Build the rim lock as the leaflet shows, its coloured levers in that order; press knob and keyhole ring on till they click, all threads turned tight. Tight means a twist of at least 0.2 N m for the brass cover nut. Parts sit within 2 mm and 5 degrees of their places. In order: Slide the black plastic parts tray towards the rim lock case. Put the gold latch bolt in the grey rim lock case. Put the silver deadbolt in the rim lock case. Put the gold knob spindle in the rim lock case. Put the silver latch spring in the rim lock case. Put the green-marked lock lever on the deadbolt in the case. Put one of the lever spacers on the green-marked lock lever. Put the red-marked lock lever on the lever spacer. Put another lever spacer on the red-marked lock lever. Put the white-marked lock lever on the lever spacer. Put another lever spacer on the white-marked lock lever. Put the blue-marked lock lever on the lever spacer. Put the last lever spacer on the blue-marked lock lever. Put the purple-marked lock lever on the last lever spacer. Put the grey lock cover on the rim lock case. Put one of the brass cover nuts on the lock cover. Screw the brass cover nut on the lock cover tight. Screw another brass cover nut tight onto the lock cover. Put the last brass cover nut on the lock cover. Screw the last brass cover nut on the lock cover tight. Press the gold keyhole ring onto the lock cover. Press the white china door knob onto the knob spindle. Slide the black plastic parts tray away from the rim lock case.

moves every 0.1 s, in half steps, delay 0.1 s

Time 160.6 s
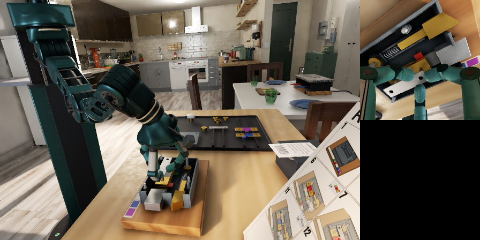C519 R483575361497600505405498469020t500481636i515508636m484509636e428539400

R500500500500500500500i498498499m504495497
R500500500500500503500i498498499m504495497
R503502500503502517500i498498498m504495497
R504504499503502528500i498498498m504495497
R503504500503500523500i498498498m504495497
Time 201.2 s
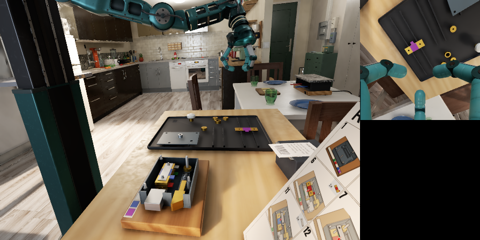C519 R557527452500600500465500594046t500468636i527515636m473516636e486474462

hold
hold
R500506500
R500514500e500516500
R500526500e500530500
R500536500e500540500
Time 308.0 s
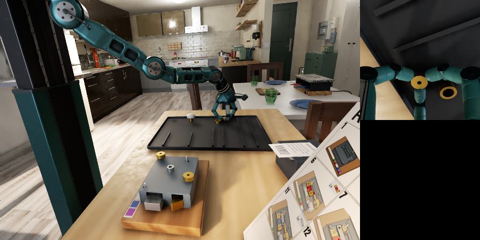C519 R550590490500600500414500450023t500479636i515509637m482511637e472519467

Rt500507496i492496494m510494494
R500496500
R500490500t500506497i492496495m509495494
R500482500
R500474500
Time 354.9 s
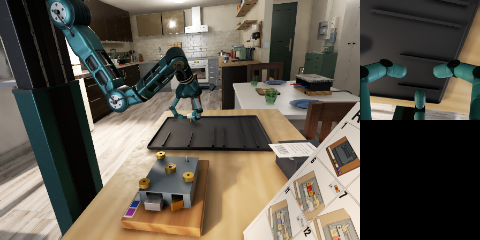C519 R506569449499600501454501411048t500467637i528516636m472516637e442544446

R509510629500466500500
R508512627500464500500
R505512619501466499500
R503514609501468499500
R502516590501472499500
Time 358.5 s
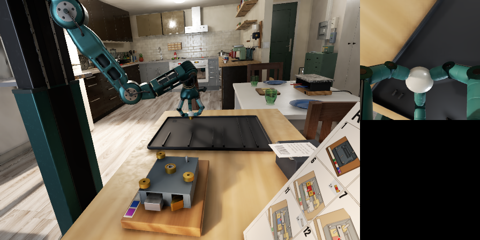C519 R508581496501600500500500400034t500474636i522512635m479512635e446542463

R500452500t500517490i479488484m521488485
R500466500t500518489i477486482m523487483
R500486500t500519488i476486481m524486482
hold
hold
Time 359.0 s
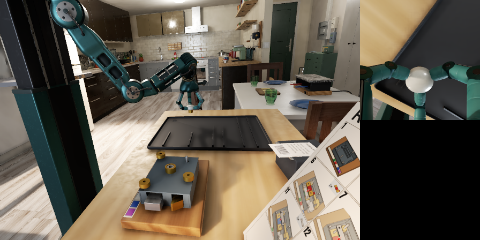C519 R508574496501600500500500400033t500474636i522512635m479512635e448540463

R502490472501508501500
R505480441503518500500
R506476414503526497500
R505476397501530499500
R504478387501532499500
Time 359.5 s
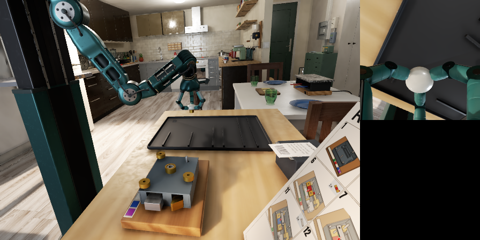C519 R509570479502600502482502402033t500474635i522512635m479512635e446542456

R502480383501532499500
R501482381501532499500
R499484380500532500500
R499484380500530500500
R498482381499530499500
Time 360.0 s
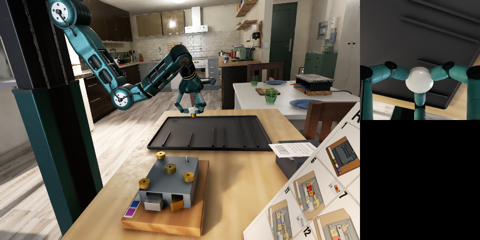C519 R509565447504600503455504411033t500474635i522512635m479512635e444542443

R495484381499530499500
R494484380499530499500
R491486380499528499500
R488486380499528499500
R487486381500528500500
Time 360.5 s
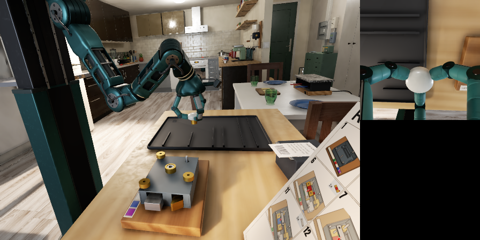C519 R507561415506600502433505426033t500474635i522512635m479512635e444540430

R484488381499528501500
R482492383499526501500
R482496386497526500500
R480504397497522503500
R482510413497518503500i476485480
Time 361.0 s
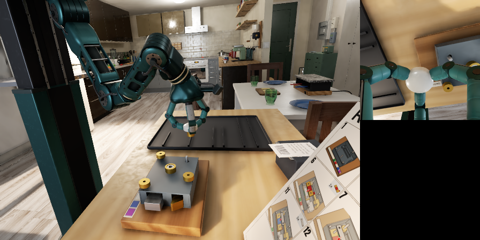C519 R502560385504600501417504444033t500474635i522512635m479512635e443534415

R485516432499514501500
R489520451497512500500
R492514473
hold
R499500501500500500500
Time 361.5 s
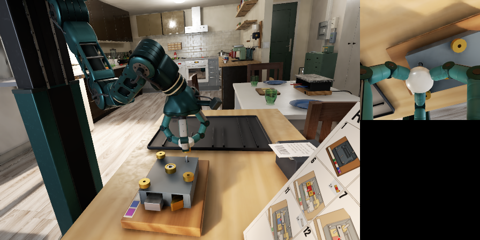C519 R500564373504600499413503452033t500474635i522512635m479512635e442532411

R500500503
hold
hold
R499504501
R497510503
R497514503
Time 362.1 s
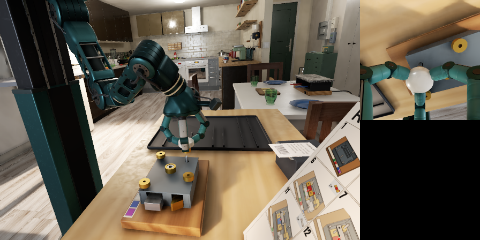C519 R500565374504600499413503452033t500474635i522512635m479512635e441533412

R499514501
R500512500
R501510499
R500510500i476485480m523486483
R500508500
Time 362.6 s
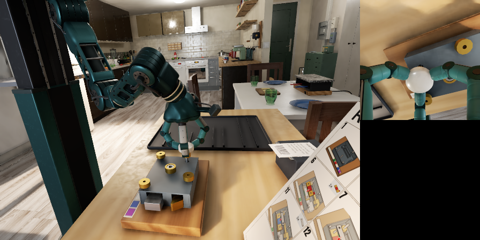C519 R500568374504600499413503452033t500474635i522512635m479512635e441534412

R500504500i476485480m523486483
Ri476485480m523486483
Ri476485480m523486483
Ri476485480m523486483
R500500500t500519487i476485479m523486483
R500506500i476485479m523486483
R499514501i476485480m523486483
R499516501t500519488i476485480m523486483
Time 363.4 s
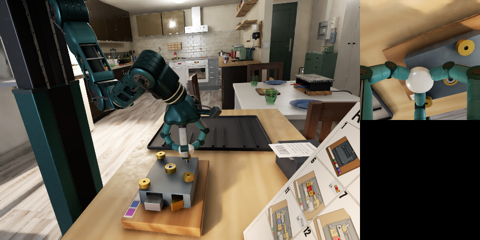C519 R500570374504600499413503452033t500474635i522512635m479512635e440534413

R500516500i476485480m523486483
R500518500i476485480
R500524500i476485480m523486484
R500528500i477485480
R500532500i476486482m524486482
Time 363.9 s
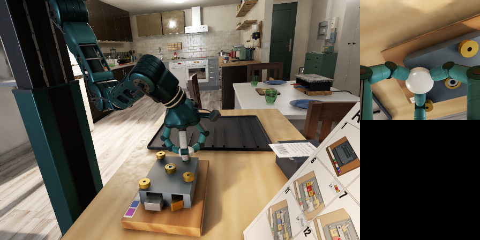C519 R500571374505600499413503452033t500474635i521512634m479512634e440534413

hold
R499526501
R499520501
R499512501
R499506501
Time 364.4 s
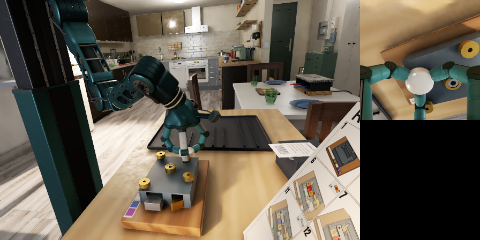C519 R500572374505600499413504452033t500474634i521512634m479512633e440534413

R499500501
hold
hold
Rt500515492i481489487m519489487
Rt500505498i493496497m507496497
R500500500t500499500i499500500m501500500
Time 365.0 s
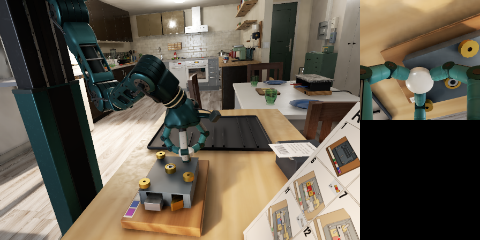C519 R500571374504600499413503452034t500474635i522513635m479512634e440534413

R500502500500500500500i501500500m499500500
Rt500499500
Rt500498500i501501500m499501500
Rt500495501i504503502m495503502
Rt500494502i507504504m493504504
Rt500496502i506504504m494504504
Rt500498502i503502502
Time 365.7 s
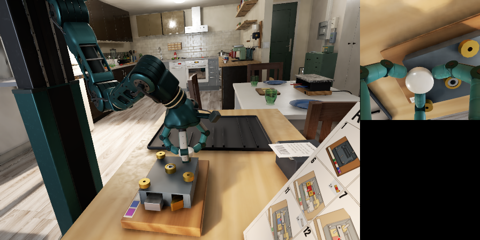C519 R499572374504600499413503452049t500467637i528516638m472516637e440534413

R500496500t500500501
R500484500
R500470500t500500501
R500452500
R500442500
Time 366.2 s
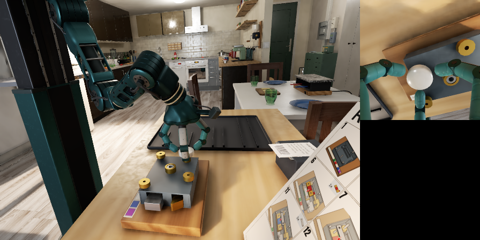C519 R499567374504600499413503452052t500466639i530517639m470517639e441533412

R500458500
R500484500
hold
hold
R496494527499498499500
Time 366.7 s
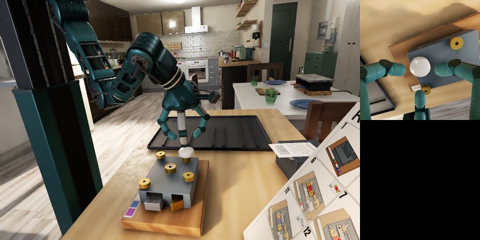C519 R499560374504600499413503452052t500466639i530517639m470517639e442532411

R491486555497496497500
R484492585494494497500
R482502605496492499500
R478512618497490497500
R474518622497488497500
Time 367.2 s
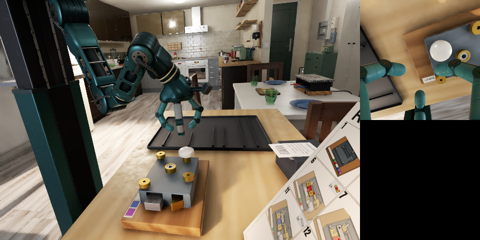C519 R496559393507600496415503447052t500466639i530517639m470517639e437542425

R471522622499488499500
R470522621500488500500
R467524621501488499500
R467526621501486499500
R465526619501486499500
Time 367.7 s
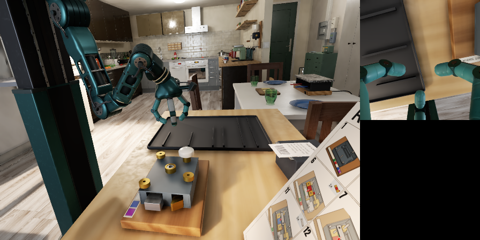C519 R488565426509599495422504438052t500466639i530517639m470517639e422550444

R465526617501486499500
R464528612501486499500
R464532610501484499500
R468532597503486497500
R472530581503488497500
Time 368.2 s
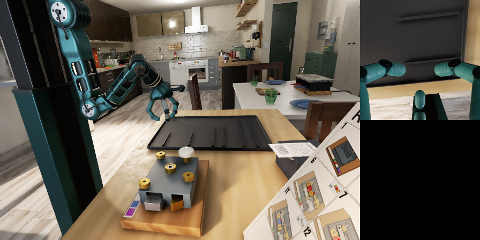C519 R479572456511599496431504428052t500466639i530517639m470517639e404552453

R477528564503490497500
R484526546501492496500
R492518526
hold
hold
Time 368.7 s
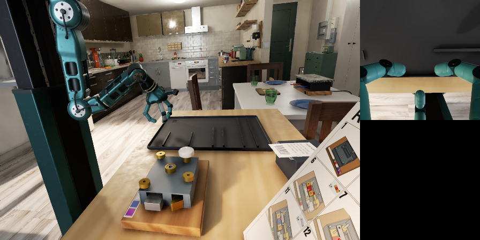C519 R474579469514599497436507424052t500466639i530517639m470517639e396552452

hold
R500526497501500501500
R500550497
R499548499
R500530500
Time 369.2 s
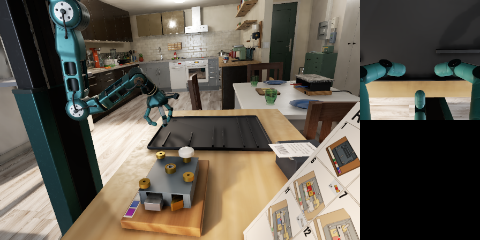C519 R474585469513599498436507424052t500466639i530517639m470517639e393552451

R500518500
R500512500
R503506500
R508500500
R510498498
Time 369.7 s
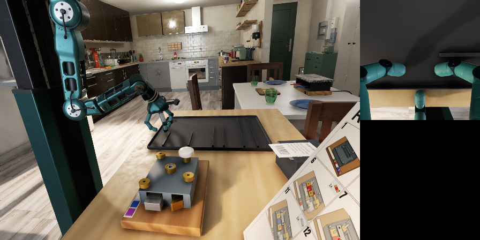C519 R475589469513599498436507424052t500466639i530517639m470517639e393552451

R511500497
R511500497
R514500497
R518500498m502499500
R524500495
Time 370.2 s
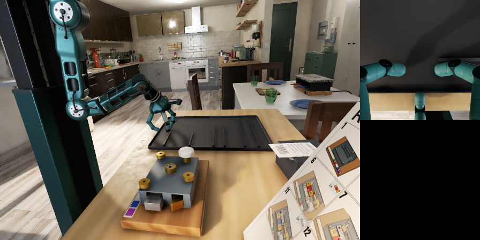C519 R478589468513599498436507424053t500466639i530517639m469518639e397552452

R530500495
R534502494
R537500494m502499500
R541500492
R544500492
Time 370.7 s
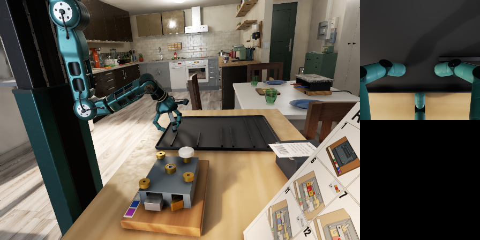C519 R486589467513599498436507424052t500466639i530517639m470518639e406552452

R542500494m502499499
R539500494m502499499
R537500494
R532500492
R528500494
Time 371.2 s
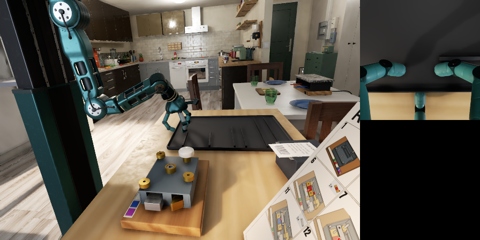C519 R497589465513599498436507424052t500466639i530517639m470517639e415552452

R524498495
R520500497
R516500498
R513500498
hold
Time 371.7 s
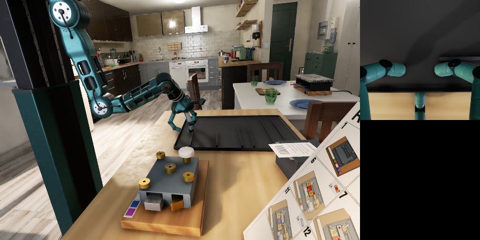C519 R502589464513599498436507424052t500466639i530517639m470517639e420551452

R504500499
hold
hold
hold
R497496500
R493490502
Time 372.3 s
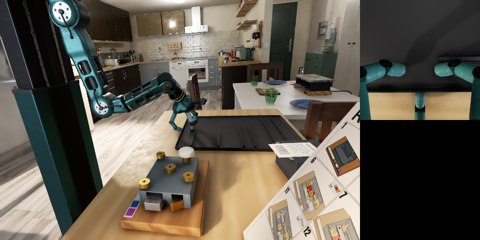C519 R503589464513599498436507424052t500466639i530517639m471517639e420551452

R494478503
R497466500t500498503i502501504m497502504
R500448500t500492510i507504511m492505511
R500432500t500490512i510506513m489506513
R500422500
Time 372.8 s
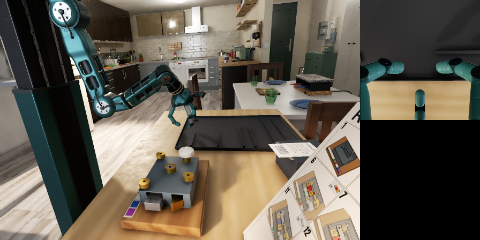C519 R502577464514599498436507424068t500458649i537521649m463521649e423550452

R500420500
R500428500
R500442500
R500460500t500498500
R503474500
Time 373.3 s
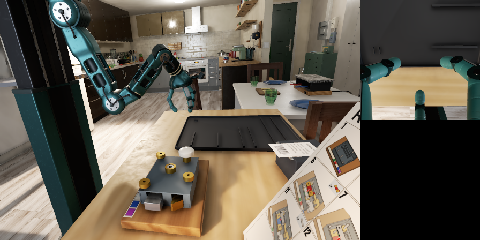C519 R502560464514599498436507424076t500455652i541523653m460523653e433548452

hold
R500496500
hold
hold
hold
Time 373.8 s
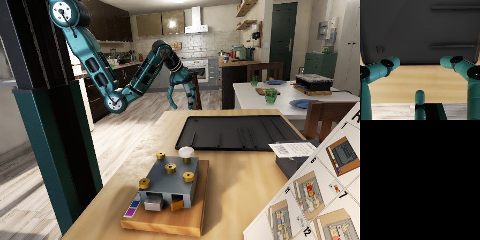C519 R502559464513599498436507424076t500453652i541523653m460523653e434547452

hold
hold
hold
hold
hold
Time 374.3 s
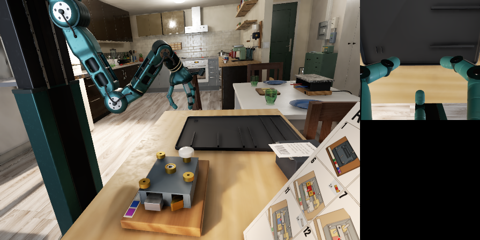C519 R502559464513599498436507424076t500453652i541523653m460523653e434547452

done
